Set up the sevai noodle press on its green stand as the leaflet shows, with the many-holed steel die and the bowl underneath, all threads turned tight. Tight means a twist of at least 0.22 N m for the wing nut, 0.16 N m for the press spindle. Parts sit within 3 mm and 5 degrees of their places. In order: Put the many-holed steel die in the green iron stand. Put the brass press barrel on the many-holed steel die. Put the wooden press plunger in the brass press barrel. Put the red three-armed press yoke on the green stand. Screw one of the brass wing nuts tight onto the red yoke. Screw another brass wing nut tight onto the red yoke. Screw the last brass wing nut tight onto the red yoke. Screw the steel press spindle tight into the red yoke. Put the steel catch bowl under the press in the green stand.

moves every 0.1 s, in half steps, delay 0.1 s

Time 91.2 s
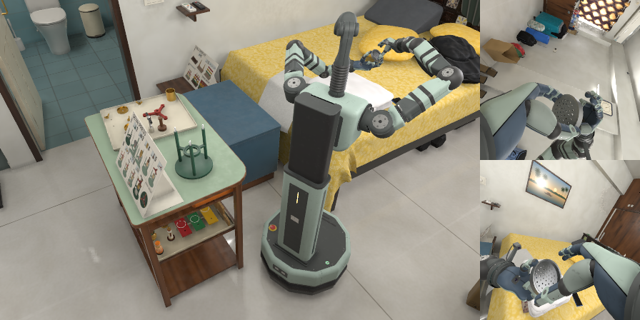C542 R669709679457582537524471592080t513493604i520586605m505586605r491534555e699683569 L665716684544418463413451508058t512495605i520425606m505424605r492464547e565712697

R494508499
R494506499
R494506501
R494506501 Lt500475497
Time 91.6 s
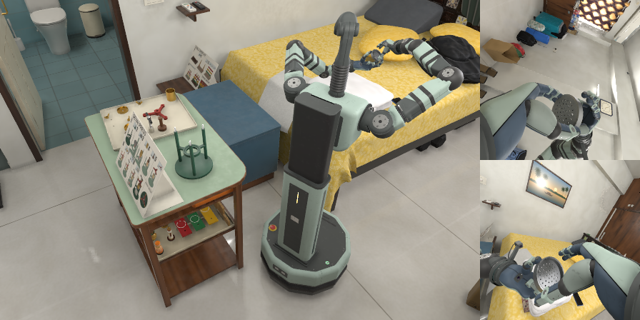C542 R668711679457582537524471592080t513493604i520586605m505586605r491534555e700684569 L665716684544418463413451508058t512495605i520425606m505424605r492464547e565712697

R494508501
R494506501
hold
R498500498
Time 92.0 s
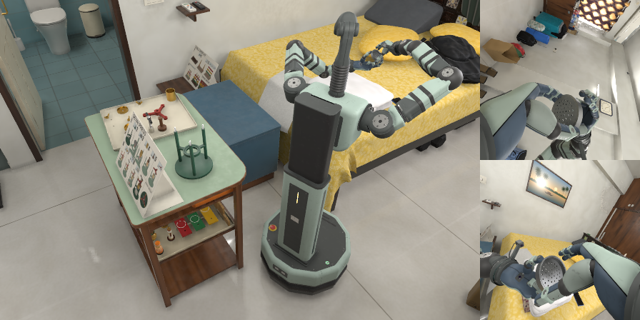C542 R667713680457582537524471592080t513493604i520586605m505586605r491534555e700684570 L665716684544418463413451508058t511495605i520425606m505424605r492464547e565712697

hold
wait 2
R499500496t500503500i500496500m500497500
R500502498t500505500i500494500m500495500
Rt500505500i500494500m500495500
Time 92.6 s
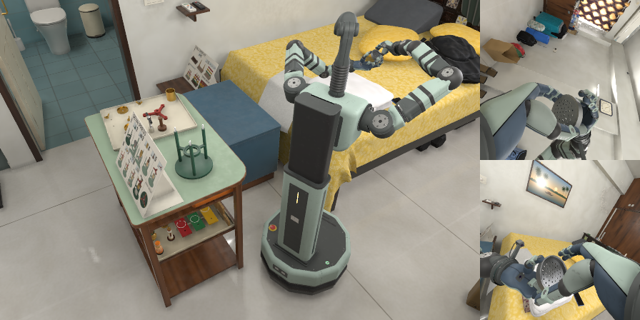C542 R667713680457582537524471592076t513495605i520583605m505584605r491534555e700684570 L665716684544418463413451508058t511495605i520425606m505424605r492464547e565712697

R498500498t500504500i500495500m500495500 Lt503475497
Rt500505500i500494500m500495500
Ri500494500m500495500
Rt500505500i500494500m500495500
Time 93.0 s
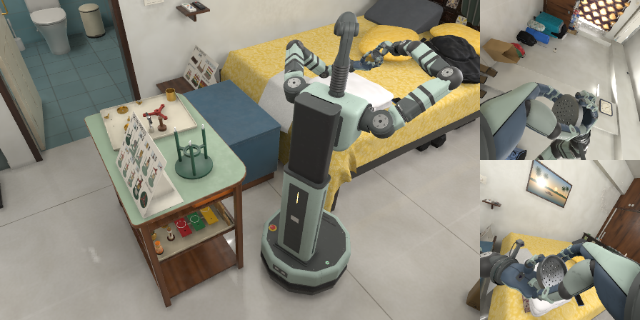C542 R667713680457582537524471592064t513501605i520576605m505578605r491534555e700684570 L665716684544418463413451508058t512495605i520425606m505424605r492464547e565712697

Rt500505500i500499500m500495500
Rt500503500i500498500m500499500
Rt500511500i500494500m500496499r500500499
Rt500518499i499489500m500492499r500500497
Rt501521499i499488500m500490499
Rt501522499i499487500m500489499
Rm500489499r500500498
Rr500500498 Lt501481499i499510500m500510499
